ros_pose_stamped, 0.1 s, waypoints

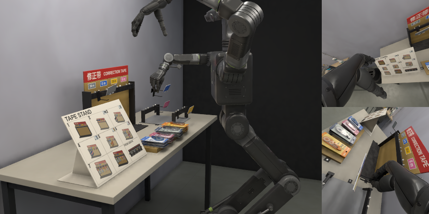R 388 -450 221, 15 -9 -98, 51 86 0, 0, tips 15 42 124, 23 49 125, 5 49 125, -10 40 60, -21 40 54. L 367 363 568, 0 0 -100, -100 0 0, 96, tips 15 12 123, 21 -106 124, 4 -106 125, -13 -107 122, -28 -104 102. Base. Camera 265 1736 542, 5 -98 -19, -100 -4 -1
right_pose: {position: {x: 0.3882, y: -0.4500, z: 0.2207}, orientation: {x: 0.264, y: 0.960, z: -0.024, w: 0.085}}
right_gripper: {position: 0.0000}
right_thumb: {thumb_x: 0.0149, thumb_y: 0.0423, thumb_z: 0.1235}
right_index: {index_x: 0.0234, index_y: 0.0488, index_z: 0.1250}
right_middle: {middle_x: 0.0053, middle_y: 0.0486, middle_z: 0.1248}
right_ring: {ring_x: -0.0100, ring_y: 0.0401, ring_z: 0.0599}
right_little: {little_x: -0.0213, little_y: 0.0400, little_z: 0.0540}
left_pose: {position: {x: 0.3674, y: 0.3632, z: 0.5683}, orientation: {x: 0.707, y: -0.707, z: 0.001, w: 0.001}}
left_gripper: {position: 0.0960}
left_thumb: {thumb_x: 0.0150, thumb_y: 0.0120, thumb_z: 0.1231}
left_index: {index_x: 0.0211, index_y: -0.1056, index_z: 0.1242}
left_middle: {middle_x: 0.0040, middle_y: -0.1062, middle_z: 0.1253}
left_ring: {ring_x: -0.0126, ring_y: -0.1069, ring_z: 0.1215}
left_little: {little_x: -0.0282, little_y: -0.1044, little_z: 0.1022}
base: {forward: 0.0000, left: 0.0000, turn_left: 0.000}

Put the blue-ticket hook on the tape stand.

right_pose: {position: {x: 0.4137, y: -0.3488, z: 0.2607}, orientation: {x: 0.259, y: 0.962, z: -0.022, w: 0.082}}
right_gripper: {position: 0.0005}
right_thumb: {thumb_x: 0.0163, thumb_y: 0.0540, thumb_z: 0.1191}
right_index: {index_x: 0.0216, index_y: 0.0426, index_z: 0.1224}
right_middle: {middle_x: 0.0051, middle_y: 0.0430, middle_z: 0.1219}
right_ring: {ring_x: -0.0099, ring_y: 0.0418, ring_z: 0.0562}
right_little: {little_x: -0.0213, little_y: 0.0410, little_z: 0.0520}
left_pose: {position: {x: 0.3694, y: 0.3633, z: 0.5683}, orientation: {x: 0.707, y: -0.707, z: 0.001, w: 0.001}}
base: {forward: 0.0002, left: 0.0002, turn_left: 0.000}
